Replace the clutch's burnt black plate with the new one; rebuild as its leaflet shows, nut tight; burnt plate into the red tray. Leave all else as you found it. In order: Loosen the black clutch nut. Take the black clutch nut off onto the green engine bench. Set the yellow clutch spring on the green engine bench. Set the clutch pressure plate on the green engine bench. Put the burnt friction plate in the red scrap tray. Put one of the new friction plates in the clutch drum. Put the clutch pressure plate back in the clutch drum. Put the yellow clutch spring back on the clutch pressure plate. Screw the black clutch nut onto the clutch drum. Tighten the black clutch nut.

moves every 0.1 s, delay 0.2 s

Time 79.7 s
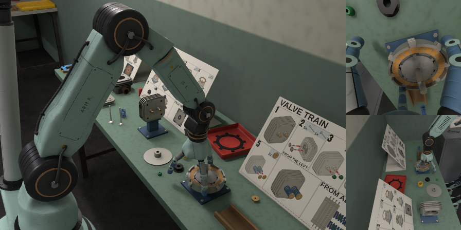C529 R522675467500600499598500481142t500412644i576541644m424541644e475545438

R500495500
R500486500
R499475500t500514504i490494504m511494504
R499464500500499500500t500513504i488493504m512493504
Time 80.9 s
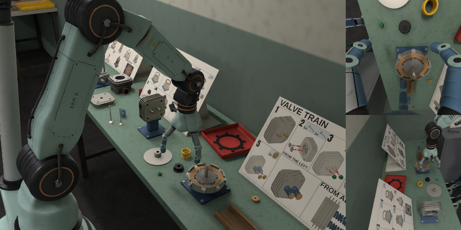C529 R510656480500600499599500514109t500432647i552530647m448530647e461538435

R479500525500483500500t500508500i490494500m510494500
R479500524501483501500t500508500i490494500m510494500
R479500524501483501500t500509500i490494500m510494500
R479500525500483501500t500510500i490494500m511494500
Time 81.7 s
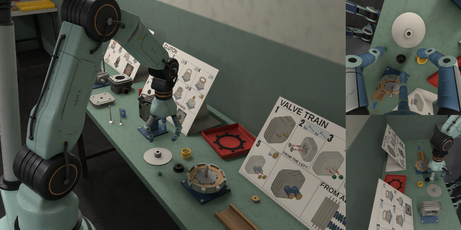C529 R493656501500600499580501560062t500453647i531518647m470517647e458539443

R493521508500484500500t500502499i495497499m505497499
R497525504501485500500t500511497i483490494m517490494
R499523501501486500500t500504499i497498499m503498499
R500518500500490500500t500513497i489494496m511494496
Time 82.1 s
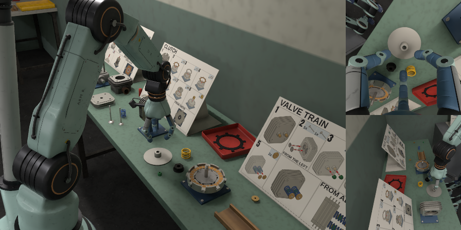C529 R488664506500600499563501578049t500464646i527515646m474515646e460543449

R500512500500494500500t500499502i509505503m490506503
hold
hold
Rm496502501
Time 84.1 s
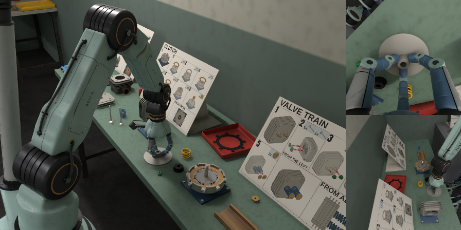C529 R489681506500600499551501586020t500482645i516509645m485509645e465550458

R500488500
R500482500
R500480500
R500482500
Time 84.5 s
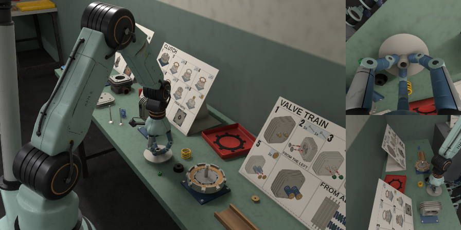C529 R489675506500600499551501586020t500483645i516509645m484508645e463548455

R500489500
R500495500
hold
hold
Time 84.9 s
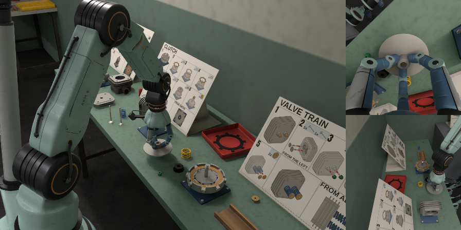C529 R489671506500600499551501586020t500483645i516509645m484508645e462545452

R500490500500502500500
R500479499500504500500
R503468496500507500500
R508462492500510501500
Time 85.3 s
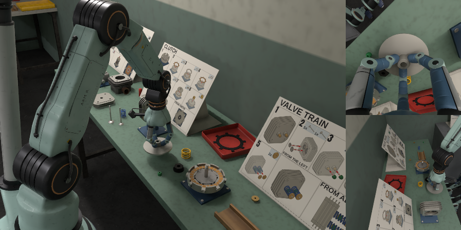C529 R489665505500600499555501583020t500483645i516509645m484508645e460543450

R519469482500512501500
R529482472500512500500
R534491466499512500500m524488485
R536497464499511500500
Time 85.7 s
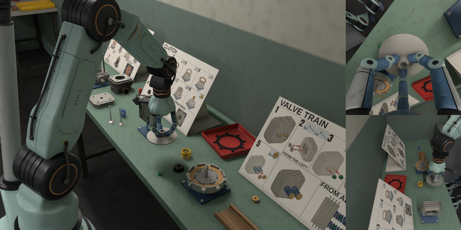C529 R499654496499600500569501572020t500483645i516509645m484508645e458539441

R536500465499510500500
R536500465499510500500
R537500464499510500500
R536500464499510499500
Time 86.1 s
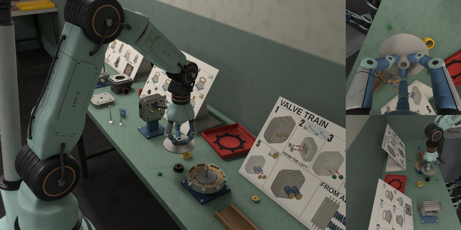C529 R513653483498600499578502562020t500483645i516509645m485509645e462538436

R534500467500510499500
R531501470500509499500
R521506479499506500500
R511510489499503500500
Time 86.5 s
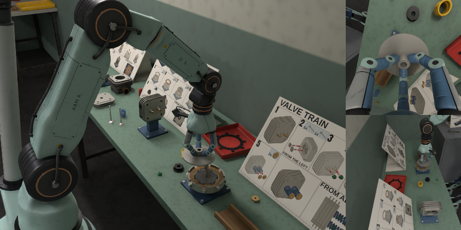C529 R529654467498600500587502549020t500483645i516509645m485509645e468540433

R504507496
R501502499500501499500
hold
hold
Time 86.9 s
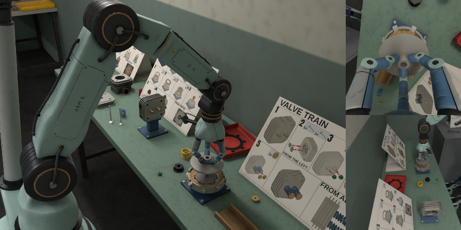C529 R531656465498600499588502547020t500483645i516509645m485509645e470541433

R500501500
R500503500
R500504500m523486484
R500505500
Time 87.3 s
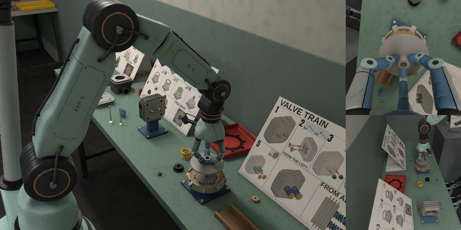C529 R531657465498600499588502547020t500483645i516509645m485509645e471541433

R500505500
R500505500
R500505500
R500505500
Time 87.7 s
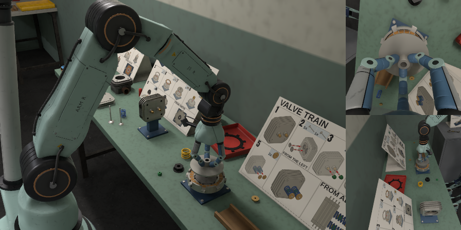C529 R531660465498600499588502547020t500483645i516509645m485508645e472542434

R500505500
R500505500
R500505500
R499505500
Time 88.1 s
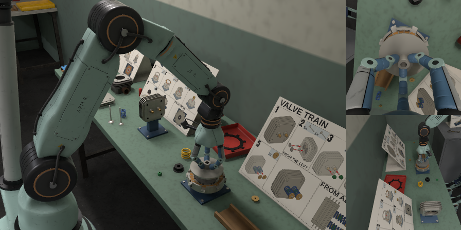C529 R531662465498600499588502547020t500483645i516509645m485508645e473543434

R500505500
R500505500
R500505500
R500505500
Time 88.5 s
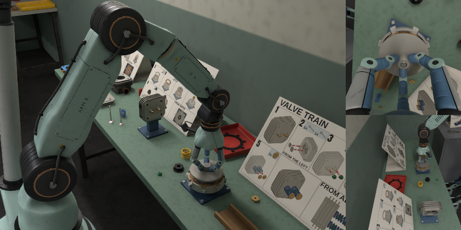C529 R531664465498600499588502547020t500483645i516509645m485508645e474544435

R500505500
R500505500i476487484m523488485
R500505500
R500505500
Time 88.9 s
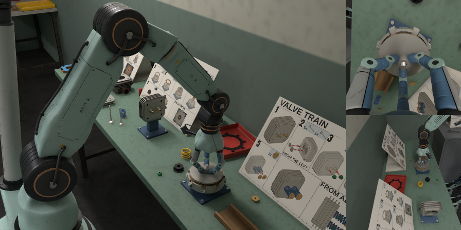C529 R531667465498600499588502547020t500483645i516509645m485508645e475545435

R500505500
R500505500
R500504500
hold
